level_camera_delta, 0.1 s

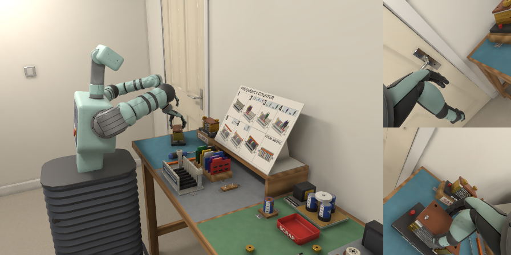R -97 568 1629, 0 100 0, 100 0 9, 51, tips 12 7 104, 18 70 105, 3 71 105. L -146 511 1902, 0 100 0, -91 0 -41, 66, tips 13 0 104, 18 -78 105, 3 -79 106. Base. Camera 658, -1 33 94, 100 2 0

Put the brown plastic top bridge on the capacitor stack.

R501501501500500500485t502513499i499491499m500495499 L500500500500500500500t500500500i500501500m500500500 B500500500
